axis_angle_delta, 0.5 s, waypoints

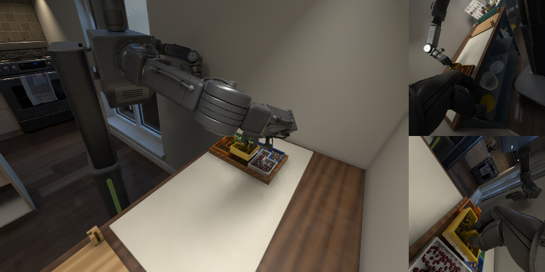R 416 -368 105, 27 17 -95, -32 94 8, 3, tips 13 29 104, 20 45 106, 6 45 105, -8 34 51, -16 31 49. L 413 81 169, 0 1 -100, 32 95 0, 24, tips 13 -21 104, 20 -57 105, 5 -57 105, -8 -34 55, -17 -32 50. Base. Camera -69 -778 534, 45 71 -54, 85 -52 4

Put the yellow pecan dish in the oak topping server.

right position: -0.1 -0.1 -1.3; rotation: 0.22 0.58 0.79 1.3; gripper: 0.0; thumb: 0.2 1.9 -0.7; index: -0.2 -1.0 -0.4; middle: -0.1 -0.9 -0.4; ring: 0.0 0.0 0.0; little: 0.1 0.0 0.0
left position: 0.0 0.0 0.0; thumb: 0.0 0.0 0.0; index: 0.0 0.0 0.0; middle: 0.0 0.0 0.0; ring: 0.0 0.0 0.0; little: 0.0 0.0 0.0
base: 0.0 0.0 0.0
